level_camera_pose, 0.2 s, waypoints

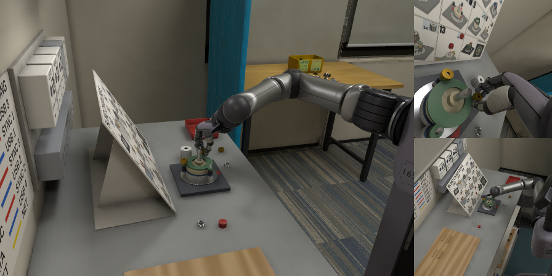R 6 469 895, -7 99 10, -58 -12 80, 14, tips 11 25 105, 21 51 106, 4 52 106, -8 36 47. Base. Camera 546, 2 43 90, 100 -4 0
R501617474493599510442488580014t500500500i500500500m500500500r500500500 B500500500

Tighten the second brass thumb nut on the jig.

R501615474489599506414488549021t501496499i500505500m500505500r500500501
